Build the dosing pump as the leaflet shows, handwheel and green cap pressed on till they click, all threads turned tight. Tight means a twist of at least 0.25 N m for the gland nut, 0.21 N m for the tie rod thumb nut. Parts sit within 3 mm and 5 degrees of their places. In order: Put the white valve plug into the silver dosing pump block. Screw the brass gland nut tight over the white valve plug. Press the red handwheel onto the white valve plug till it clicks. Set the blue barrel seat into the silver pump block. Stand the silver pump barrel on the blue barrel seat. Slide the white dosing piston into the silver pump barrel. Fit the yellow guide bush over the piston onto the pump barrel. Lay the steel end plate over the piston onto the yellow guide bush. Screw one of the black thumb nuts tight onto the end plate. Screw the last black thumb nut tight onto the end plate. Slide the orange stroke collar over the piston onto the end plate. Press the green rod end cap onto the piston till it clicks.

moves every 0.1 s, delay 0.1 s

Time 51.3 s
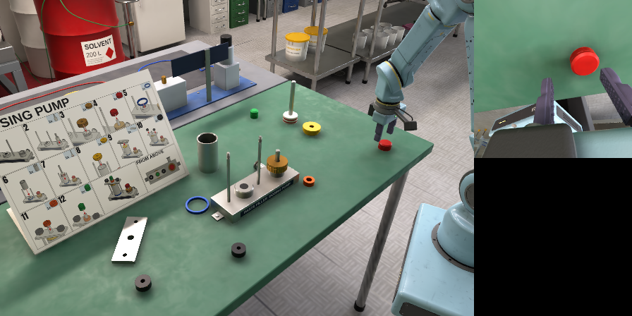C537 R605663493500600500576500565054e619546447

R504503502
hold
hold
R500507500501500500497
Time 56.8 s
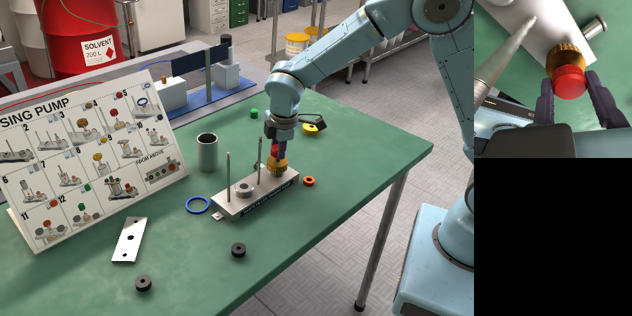C537 R528650453499600501473499596036e591551435

hold
R501506500498500499500
R501499500499500499500
R501497500
hold
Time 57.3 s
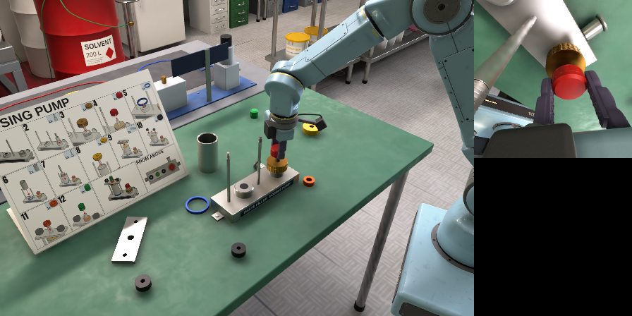C537 R528650453499600501473499596036e592551435

hold
R501498499500500500510
R501500498
hold
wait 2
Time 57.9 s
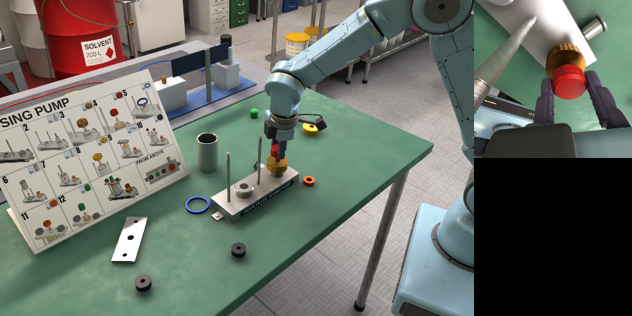C537 R528650453499600501473499596036e592550435

hold
hold
hold
hold
R500482500
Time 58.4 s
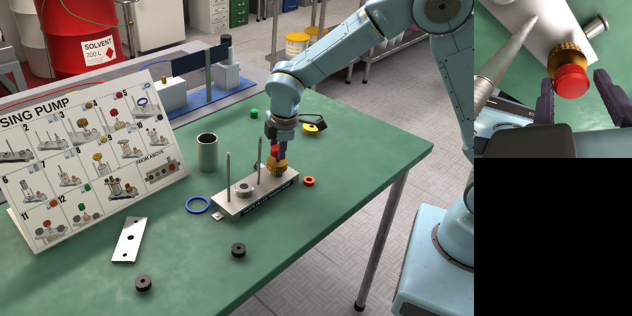C537 R528650452499600501473499596046e592550434

R499463499
R495449497500501500503
R487444494500503499507
R471452486500506499500
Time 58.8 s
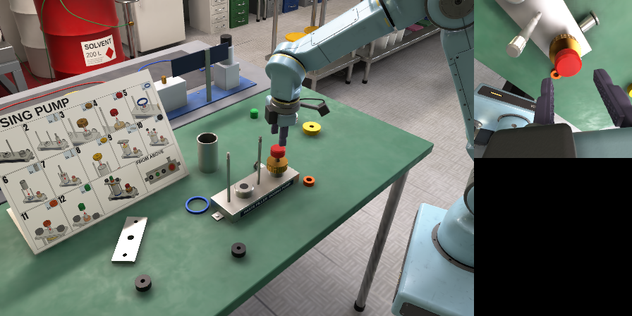C537 R527636452499600501474499597047e597547431

R456468478500510500506
R446486473499512500500
R443499470499513499506
R442508470500513499500
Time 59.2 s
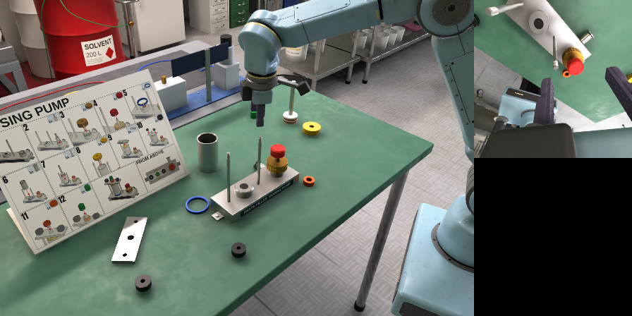C537 R510620443499600500487500599059e589550428

R442514472500513500504
R447520474500512500500
R455527477500511500500
R466536482500508500500
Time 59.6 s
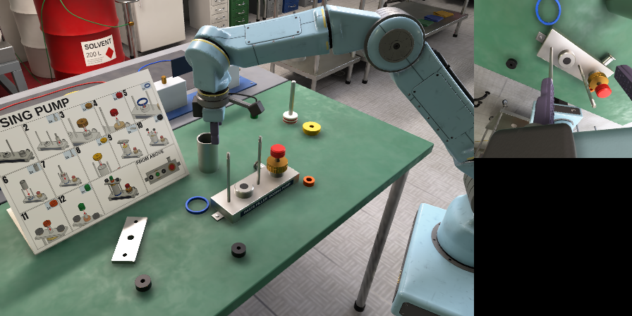C537 R486626431501600500507500600069e567566423

R476542488500505501500
R486545495500503501500
R495545498
R499546499
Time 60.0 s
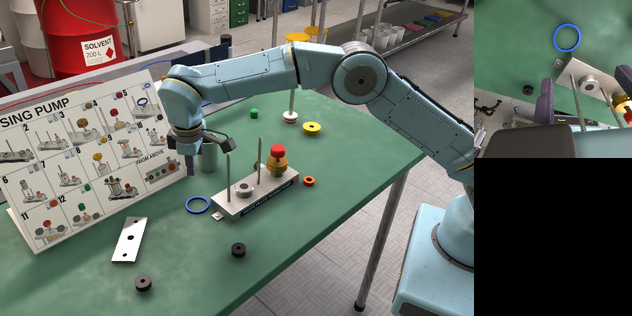C537 R475643425500600500515500599069e555579421

R500544500
R501541500
R501536500
R500522500
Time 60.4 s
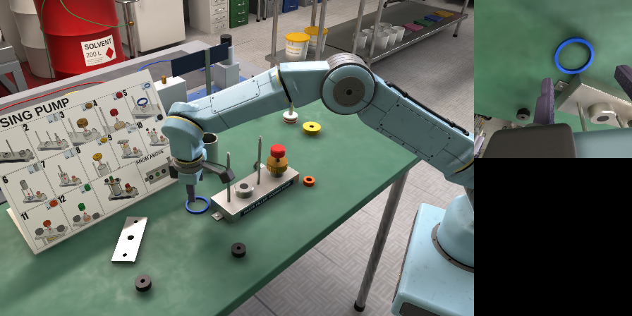C537 R475663424500600500516500599070e552585422

hold
hold
hold
R500509499
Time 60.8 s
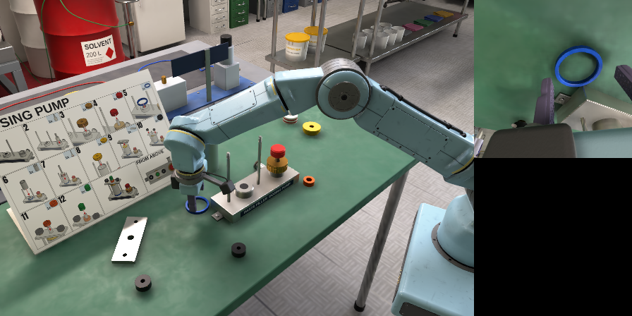C537 R475668424500600500516500599069e550587422

R501518499500500500495
R500514501
R500504503
hold
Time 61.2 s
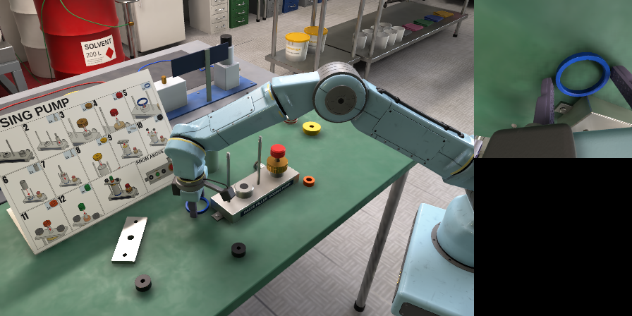C537 R475673424500600500516500599065e549589422

hold
R500501500500500500484
hold
hold
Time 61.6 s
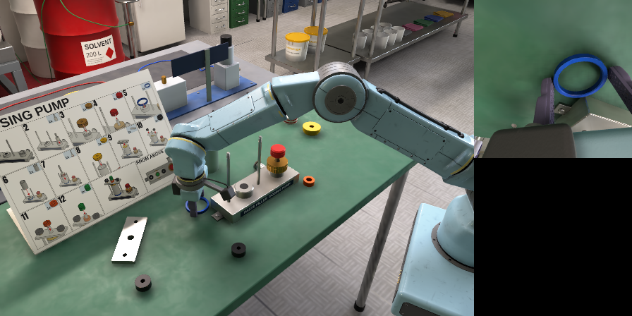C537 R475673425500600500516500599058e549589423

hold
hold
hold
hold
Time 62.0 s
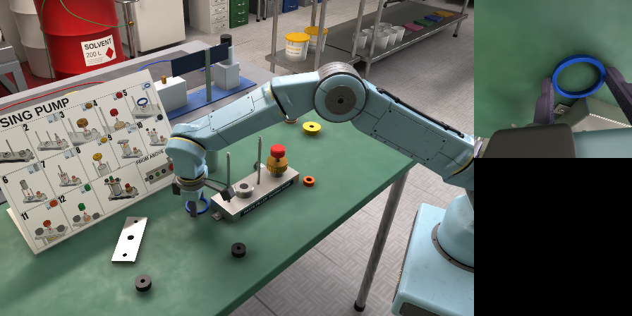C537 R475673425500600500516500599057e549589423

hold
R500486500
R500470501500501500500
R499454504500503501500
R496449509500506500500
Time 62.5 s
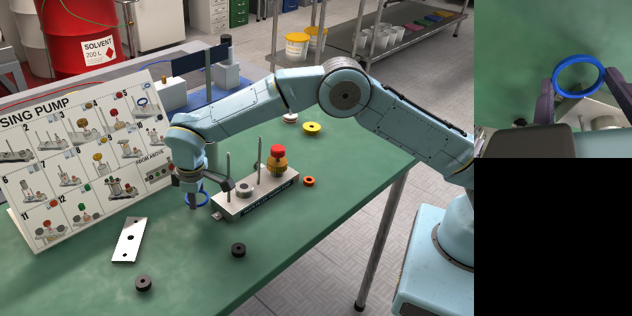C537 R475665425500600500517500599057e551587422

R491455521500513499500
R487472531500518499500
R488503530500517499500
R492531520499512500500
